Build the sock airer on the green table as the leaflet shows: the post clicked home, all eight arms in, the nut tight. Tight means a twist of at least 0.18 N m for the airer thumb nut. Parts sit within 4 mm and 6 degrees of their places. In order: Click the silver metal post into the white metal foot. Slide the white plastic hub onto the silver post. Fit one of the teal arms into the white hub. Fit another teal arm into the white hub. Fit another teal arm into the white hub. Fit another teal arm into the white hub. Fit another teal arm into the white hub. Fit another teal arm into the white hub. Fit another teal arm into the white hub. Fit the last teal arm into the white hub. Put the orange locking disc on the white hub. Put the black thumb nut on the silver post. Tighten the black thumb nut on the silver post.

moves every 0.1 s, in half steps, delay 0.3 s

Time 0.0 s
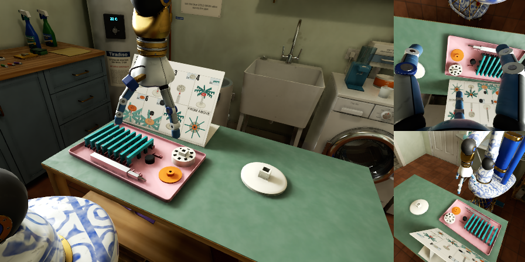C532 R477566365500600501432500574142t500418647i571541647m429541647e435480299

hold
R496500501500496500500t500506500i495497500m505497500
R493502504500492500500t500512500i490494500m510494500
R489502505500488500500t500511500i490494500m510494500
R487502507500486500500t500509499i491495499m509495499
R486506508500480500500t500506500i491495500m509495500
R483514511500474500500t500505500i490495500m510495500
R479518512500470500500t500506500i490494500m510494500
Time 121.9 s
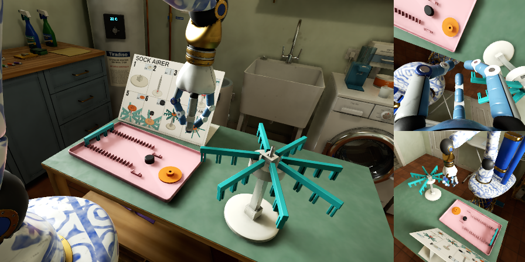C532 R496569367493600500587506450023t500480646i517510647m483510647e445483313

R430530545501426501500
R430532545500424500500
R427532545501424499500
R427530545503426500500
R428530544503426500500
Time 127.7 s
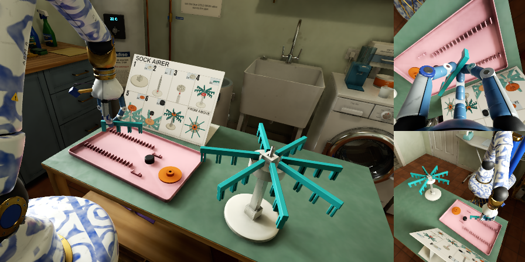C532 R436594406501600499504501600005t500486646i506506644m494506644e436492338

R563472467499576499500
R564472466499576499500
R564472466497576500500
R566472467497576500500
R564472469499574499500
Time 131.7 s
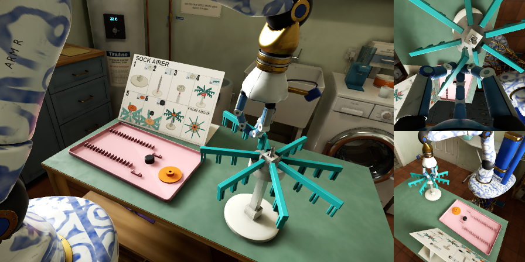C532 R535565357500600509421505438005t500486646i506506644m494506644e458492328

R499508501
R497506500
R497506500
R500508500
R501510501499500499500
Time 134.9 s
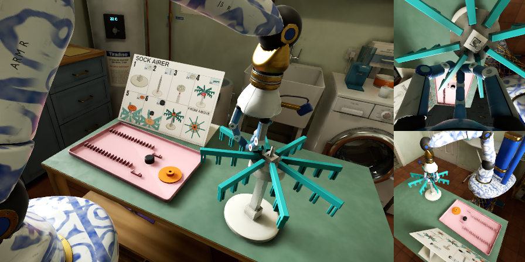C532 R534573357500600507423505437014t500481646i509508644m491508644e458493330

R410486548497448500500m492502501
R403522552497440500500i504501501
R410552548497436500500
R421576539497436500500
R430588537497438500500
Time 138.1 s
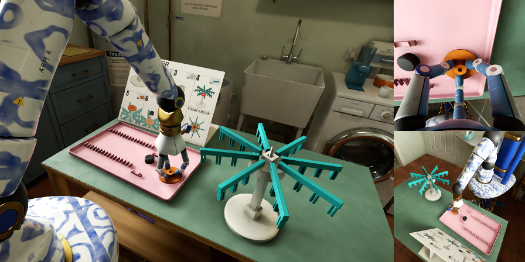C532 R485623382500600500546500411025t500480647i518511647m482511646e449498344

Rt500504498i493496497m506497497
Rt500508496i488493494m511494494
Rt500511494i485491492m514492492
Rt500510495
R500496500
R500480500i486493493m513493494
R503458500501496501500
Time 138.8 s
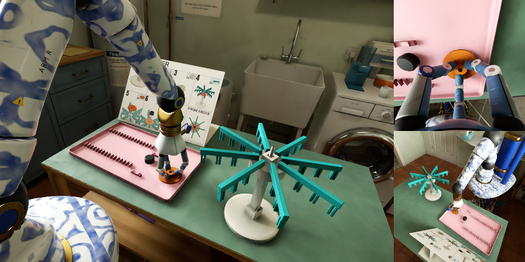C532 R485623382500600500546500411020t500484646i517509646m484509646e449498344

R513430493500486500500
R526408484500474500500
R537394478500462500500
R544386474499454501500
R546386473499452501500
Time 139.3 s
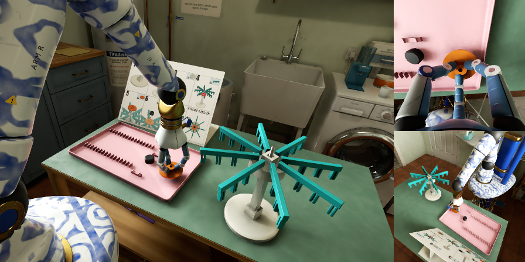C532 R486615381500600500550500413019t500484646i516510646m484509646e447495339

R547384471499452501500
R552386470497450500500
R556390469497448500500
R566396462500446500500
R573406455500446500500
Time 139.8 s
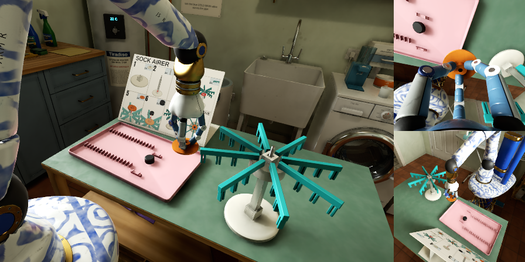C532 R497585375500600501580501439019t500484646i516510646m484509646e447486323

R586424448497444500500
R596442444497444500500
R605468439499446501500
R607488436500450500500
R605502436500452500500
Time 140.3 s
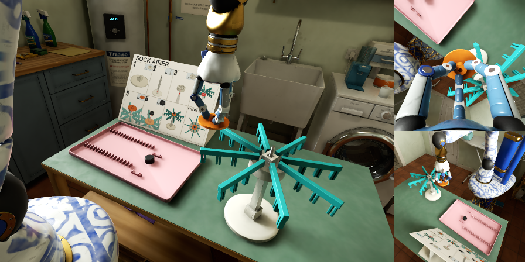C532 R514560364500600500599500483019t500484646i516510646m484509646e450485316

R592508443499458499500
R559522463499474499500
R527532485499488499500
R506522497
R500508500
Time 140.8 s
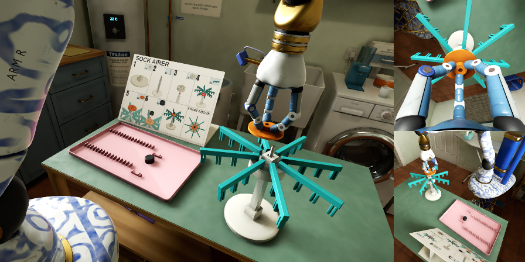C532 R541556348500600500596500527019t500484646i516510646m484509646e466491319

Ri486492493m514494494
hold
hold
hold
hold
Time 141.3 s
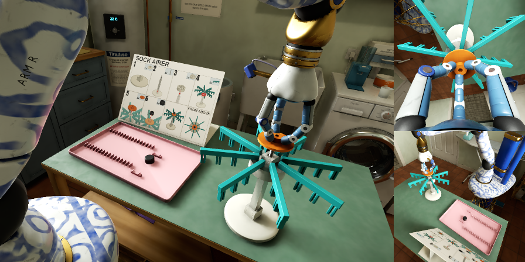C532 R544560346500600500595500533019t500484646i516510646m484509646e468492319

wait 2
R497504497501500499500
R497508494503500497500
R499508496
R500506500
R500508500
R500508500
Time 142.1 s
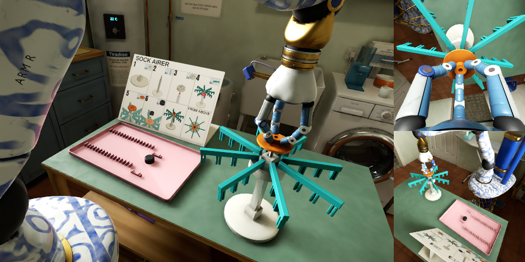C532 R544561346501600500595499532019t500484646i517509646m485510646e467492318

R500510500
R500512500
Rt500509496i485493493m513493493
hold
hold
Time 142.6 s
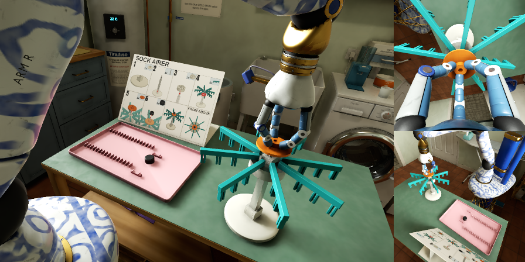C532 R544564346502600501595498532019t500484646i517509646m485510646e468492318

R500508500
R500518500
R500520500
R499518499
R499514499
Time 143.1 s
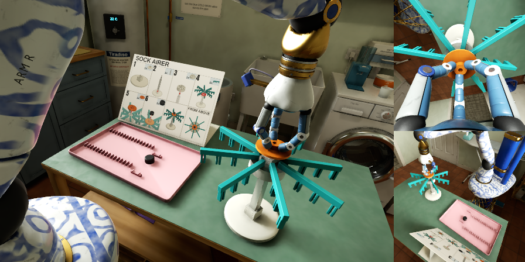C532 R544565346502600501595498532019t500484646i517509646m485509646e468492318

R500510500
hold
hold
R500500500t500507497i488495495m510495495
Rt500502499i496498498m504498498
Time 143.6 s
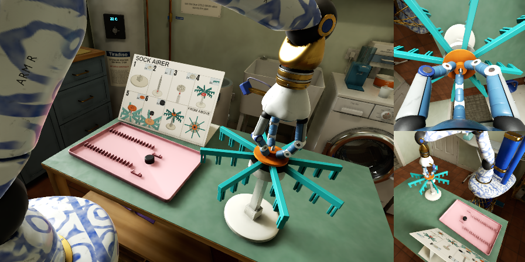C532 R544570346502600501595498532019t500484646i517509646m484509646e468492319

Rt500499500i501500500m499500500
Rt500499500i501501500m499501500
Rt500498500i502501500m499501500
R500496500t500498500i502501500m498501500
R500480500t500493500i505503500m495503500
R497462503499498499500t500496500i502501500m498501500
R478446515499494499500t500492500i506503500m494503500
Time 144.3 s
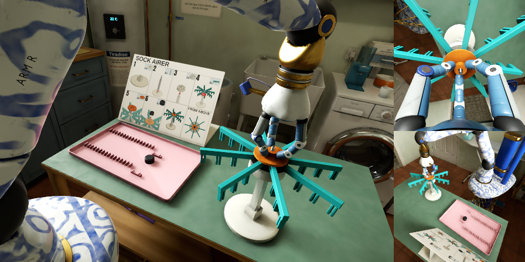C532 R544570346502600501595498532024t500482646i519511647m482510647e468492319

R451444533500486500500t500492500i506503500m494504500
R423460552501480501500t500493500i505503500
R408482563501476501500m497502500
R404514567499472501500
R404540564499472501500
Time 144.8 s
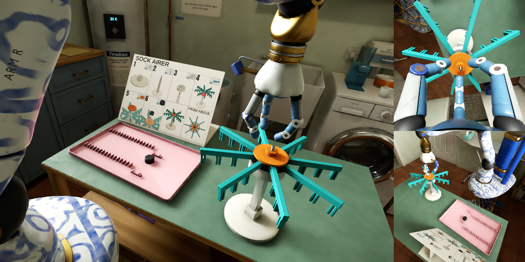C532 R537559350502600501592498539042t500472646i525514647m475514647e464489318

R407558562500472503500
R412564559501472501500
R417572558501472501500
R417574555500472503500
R417576555500472503500
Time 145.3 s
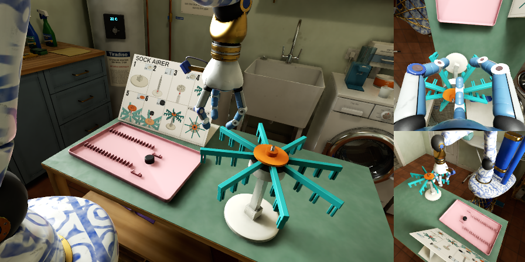C532 R512567367501600501580499560046t500469646i527515647m474516647e452485316

R420578555501474501500
R420580555501474501500
R418580553500472500500e492518549
R420578555500472500500
R421576553501474501500
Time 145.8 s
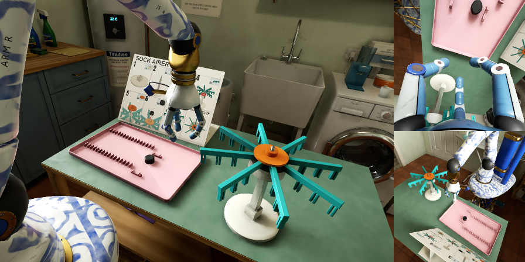C532 R491587381501600501563499578046t500469646i527515647m474516647e449486322

R424574551501476501500
R433568545501478501500
R456558529501484501500
R480544514
R496524504
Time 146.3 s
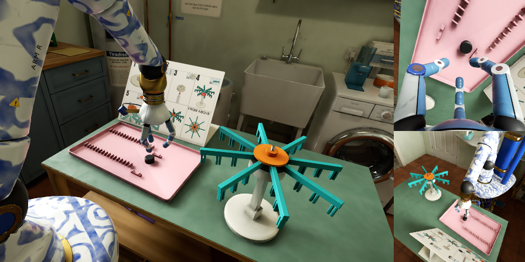C532 R470607395500600500543500590046t500469646i527515647m474516647e447492336

R500506500
hold
hold
hold
hold
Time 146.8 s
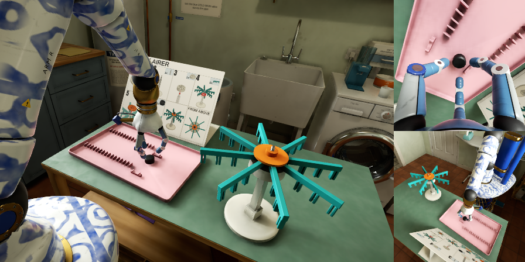C532 R466615398500600500538500592046t500469646i527515647m474516647e447497342

hold
R501510501
R501522501499498499500
R501530501
R500530500t500502500i497499500m502498500
R500528500t500504500i496498500m504497500
R500522500t500504500i496497500m504497500
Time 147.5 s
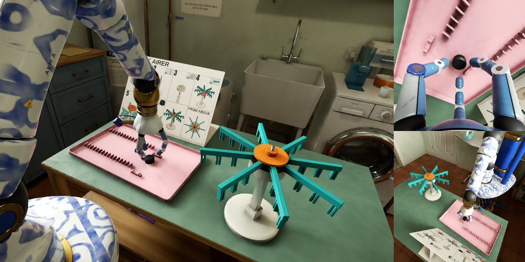C532 R466618398500600500537500593046t500469646i527515647m474516647e448498343

R500512500t500504500i496497500m505497500
Rt500504500i496497500m505498500
Rt500504500i495498500m505498500
Rt500504500i495498500m505497500
Rt500502499i496498498m504497498
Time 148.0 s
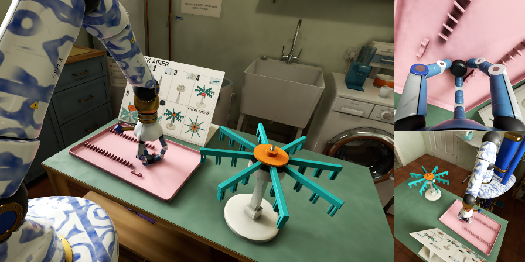C532 R466623398500600500537500593035t500474646i522512647m478512647e449501347

Rt500508496i489493494m512493494
Rt500514493i482489489m519489489
Rt500516493i480489489m520489489
hold
hold
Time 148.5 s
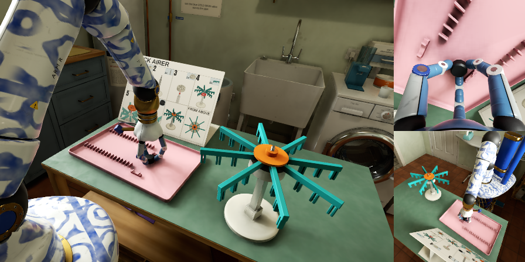C532 R466623398500600500537500593028t500477646i519511646m482510646e449500347

R500480500t500514494m518489490
R504458499500498500500
R522436485500484500500
R546424470500466500500
R565418458500450500500
R575416451499442501500
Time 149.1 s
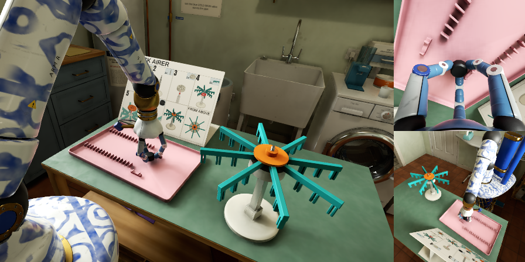C532 R466621398500600500537500593027t500478646i519511646m482510646e448499345

R577414448499440501500
R579414447499438501500
R579414447499438499500
R580416448499438499500
R580416448497438500500
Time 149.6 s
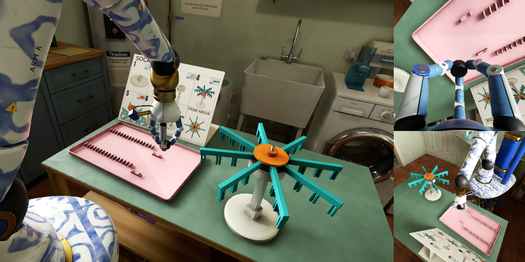C532 R482598388500600500495500600027t500478646i519511646m482510646e453489328

R580416448497438500500i482488490
R582418447500436500500
R585422444500436500500
R588430441499436499500
R592438440499434499500
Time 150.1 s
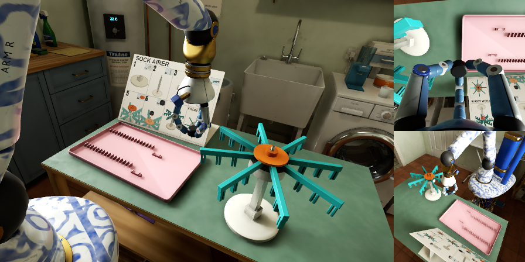C532 R503576374500600500442500582027t500478646i519511646m482510646e454485315

R596452436499434499500
R600468434500436500500
R599488436500440500500
R589504440499446499500
R557520462499464499500
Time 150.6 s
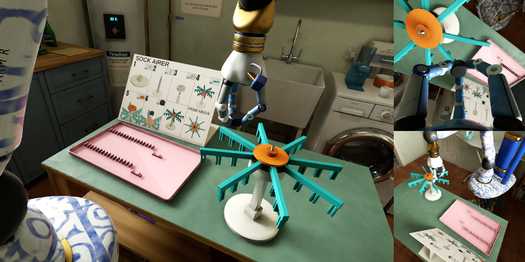C532 R526558358501600501407501536027t500478646i519510646m482510646e461487311

R524530482499484499500
R506524497
R500510500
hold
hold
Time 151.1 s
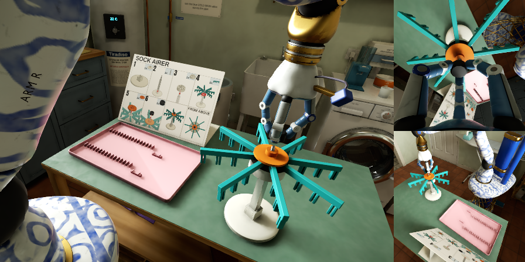C532 R545559346500600500400500499027t500478646i519510646m482510646e473492309

hold
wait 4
R497506500497500503500
R496510501494500503500
R497512503494500503500
R499510501
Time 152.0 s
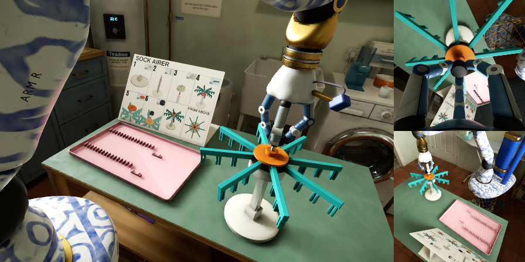C532 R545561346501600500400501499027t500478646i519510646m482510646e473492309

R500508500
R499508499
R499508499
R500508500
R500508500
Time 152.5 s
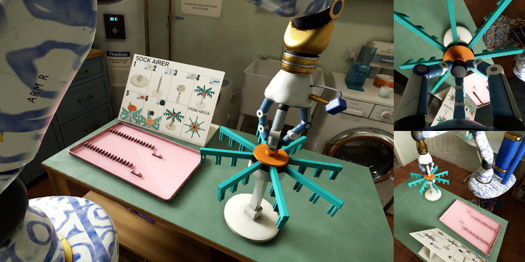C532 R544564346499600497400499499027t500478646i519510646m482510646e474493310

R500506500
hold
hold
R500502500500522500500i482490491m516489491
R500502500500548500500
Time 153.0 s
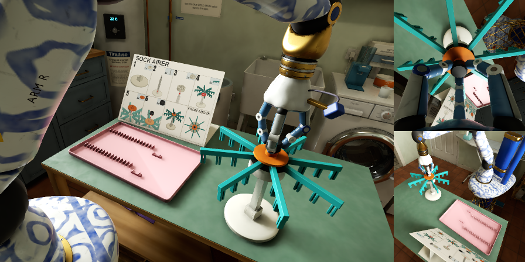C532 R544566346499600497400499499027t500478646i519510646m483510646e474493310

R501502501500578500500t500513495i484491492m515490492e495502518
R501502501500602500500t500512495
R500502500499614499500m514490492
R500502500499616499500
R501502499500614500500
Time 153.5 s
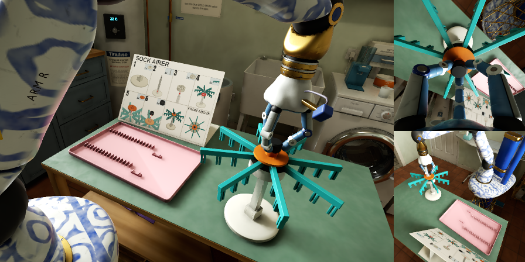C532 R544566346498600498408499538027t500478646i519510646m483510646e474493312

R501502499500614500500
R501502499500616500500
R501502499500616500500
R500502497500616500500i485491493m514491493
R499502499500616500500
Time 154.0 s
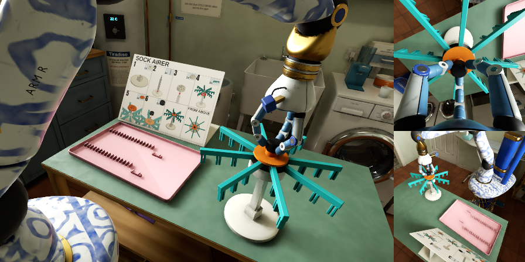C532 R545566346497600500484499599027t500478646i519510646m482510646e473493315

R499502499499616499500
R499502499499616499500
R499502499500616500500
R499502499500616500500
R499502499500616500500
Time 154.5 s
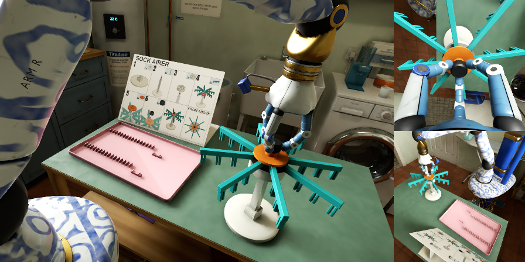C532 R545566346499600503577499564027t500478646i519510646m483511646e470493318

R497502500499616499500
R497502500499616499500
R497502500500616500500
R497502500501616499500
R497502500499614499500m513489493
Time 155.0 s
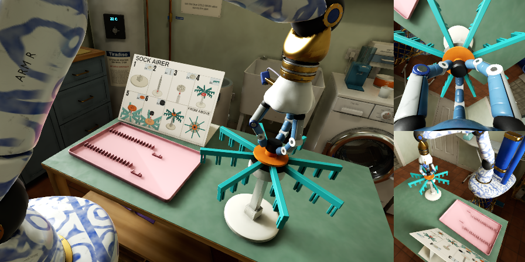C532 R545566346502600503594499467027t500478646i519510646m483511646e467492321

R497502500499614499500
R499502501500614500500e491512531
R497502500500616500500
R499502501499616499500
R499500501499616499500
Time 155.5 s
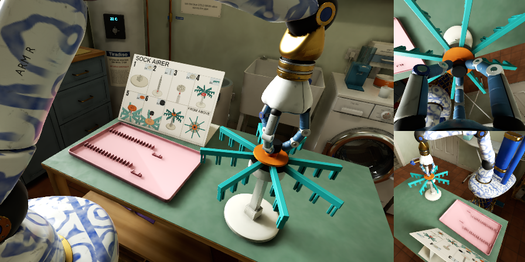C532 R544566346503600500521499402027t500478646i520510646m483510646e464493326

R499500501500612500500
R499500501500592500500
R499500501499566499500
R499500501500536500500
hold
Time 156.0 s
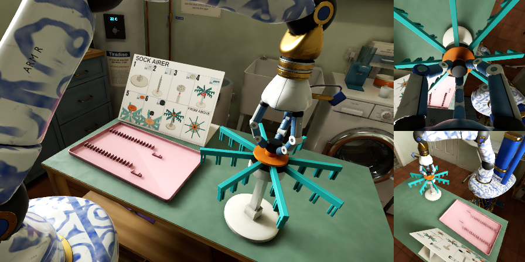C532 R544566346501600497428499431027t500478646i520510646m483510646e463497334

R500500500500502500500
hold
Rt501512495i484492492m512490493
Rt500509496i487494494m509492495
Rt500503499i496498499m503497499
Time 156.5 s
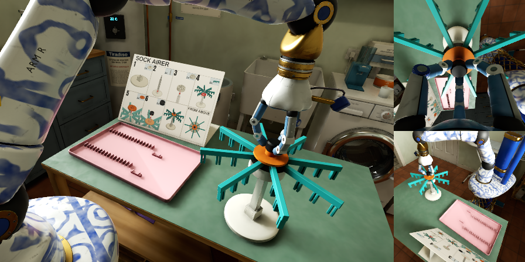C532 R544566346501600497414499449027t500477646i520510646m483510646e464498336

Rt500499500i501500500m499500500
R500498500t500499500m499501500
R500500500500496500500t500499500i501501500m499501500
R500500500500476500500t500498500i502501500m498501500
R500500500501452501500
R500500500501422501500
R501500499501400501500i501501500m497502500
R500500497501390501500i501502500
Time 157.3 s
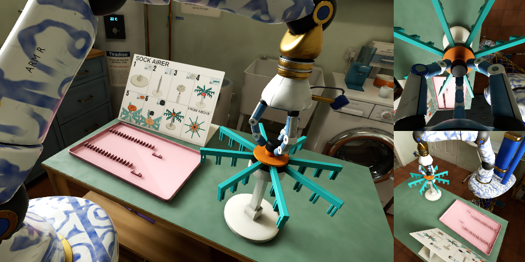C532 R544566346501600497418499443033t500475646i522511647m481511646e463498336

R500500500501388501500m497501500
R500500500500386503500t500499500m498501500
R500498500500386503500
R501500499500386503500
R500500500500386503500
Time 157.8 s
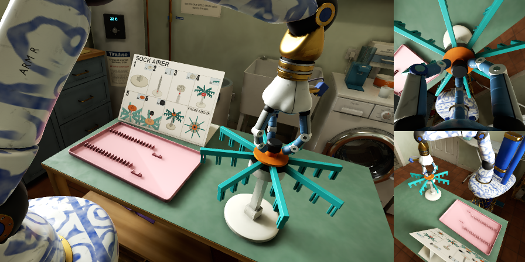C532 R544566346502600500500500400038t500473646i524513647m477513646e464495329

R500500500500386503500
R500500500500384503500
R501500499499386501500
R500500500499386501500
R500500500499386501500
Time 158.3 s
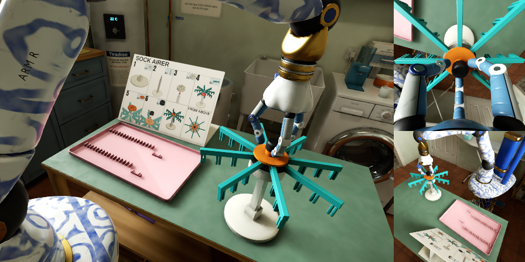C532 R544566346501600500586500449039t500472646i524513647m476514646e467493324

R500500500500386503500e504498490
R500500500501388501500
R500500500501386501500
R500500500500386500500
R500500500500388500500
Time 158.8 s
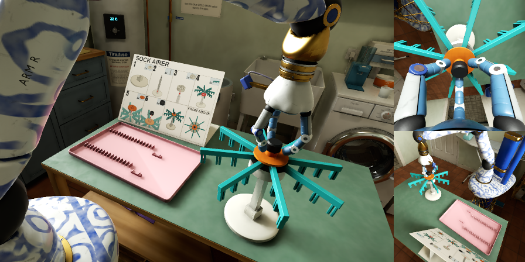C532 R544566346500600500588500548039t500472646i524513647m476514646e469493320

R500500500500386500500
R500500500500386500500
R500500500499384501500
R500500500499386501500
R500500500501388501500
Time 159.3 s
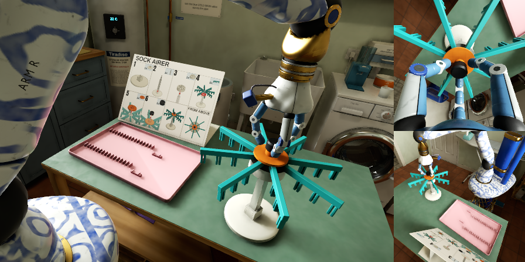C532 R544566346500600500515500599039t500472646i524513647m476514646e470492316

R500500500501388501500
R500498500500386500500
R500500500500390500500t500502500i497499500m502499500
R499500499500408500500t500504500i495498500m504498500
R500500500500434500500
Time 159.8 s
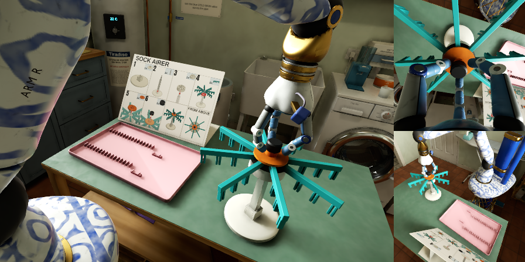C532 R544566346500600500417500556039t500472646i524513647m476514646e472492312

R500498500500464500500t500504500i495497500m504498500
Rt500499500i495497500m504497500
R500500500500498500500i500499500m504497500
R500500500500504500500t500504499i496497498m504498498
R500500500500524500500t500510497i489494494m510495495
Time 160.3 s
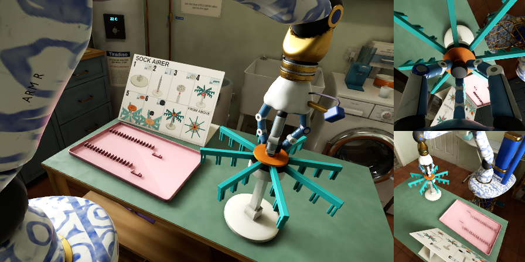C532 R544566346500600500400500497031t500476647i519512647m480512647e473492309

R500500500500548500500t500510496i487493493m511494494
R500500500500578500500t500509497
R500500500500600500500m510493495
R500500500500612500500t500509497i486494494m511492494
R500500500500614500500t500510496i485493493m513491493
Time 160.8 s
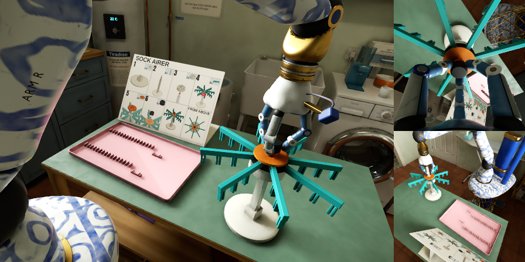C532 R544566346500600500402500521028t500477646i519510646m482511646e473492310

R500500500499614499500t500512495i483492492m514490492
R500500500499614499500m515490492
R500500500500614500500e490502521
R500500500500614500500
R499500499500616500500
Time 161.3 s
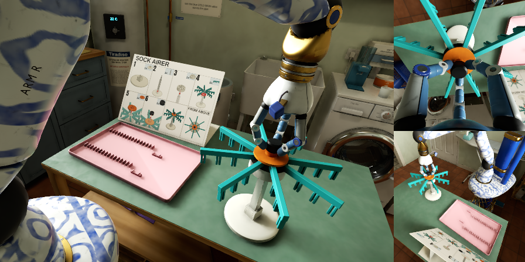C532 R544567346500600500465500594027t500477646i518510646m482511646e472492313

R499500499499614499500
R499500499499614499500
R499500499500614500500
R499500499501614499500
R499500499499614499500i483493492m514490492
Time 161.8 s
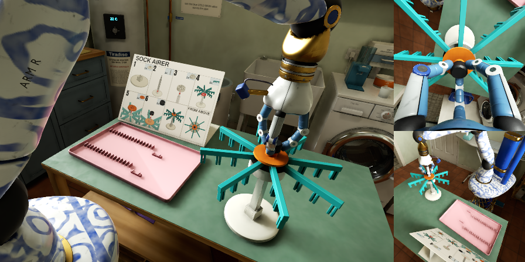C532 R545567346500600500562500579027t500478646i518510646m482511646e469492318

R499500499499612499500
R499500499500614500500
R499500499501614499500m516490492
R499500499499614499500
R497500500499614499500
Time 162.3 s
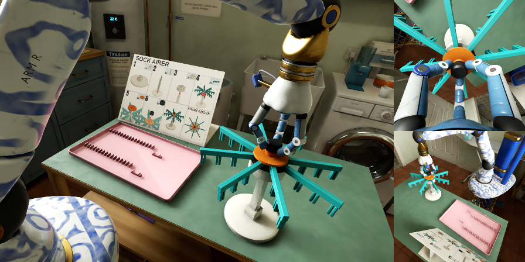C532 R545567346500600500599500488027t500478646i518511646m482511646e468493322

R497500500500614500500
R499500499500614500500
R499500499500614500500
R497500500499614499500
R497500500499614499500e491510528
